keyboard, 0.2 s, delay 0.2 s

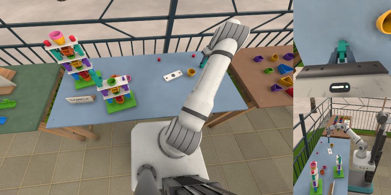R 469 634 692, 0 100 1, -97 0 -22, 23. Base. Camera 704, 0 87 49, 100 0 0

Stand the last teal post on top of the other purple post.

> a14 r28 s7 x9
